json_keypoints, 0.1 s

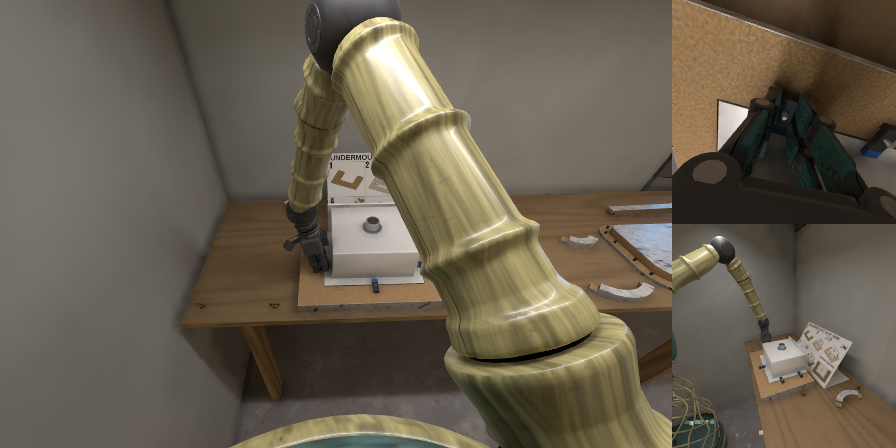R 723 -177 901, -5 -17 -98, 96 -28 0, 17. Base. Head -19 41. Camera 129 -28 1609, 71 -24 -66, -32 -95 0
{"arm": {"points": [728.8, -156.1, 1019.1, 705.0, -171.5, 901.0, 740.9, -182.0, 901.1]}, "base": [0.0, 0.0, 0.000], "head": [-0.329, 0.720]}

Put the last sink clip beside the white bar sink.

{"arm": {"points": [728.8, -156.4, 1016.9, 699.3, -170.0, 898.7, 746.9, -183.8, 898.8]}}
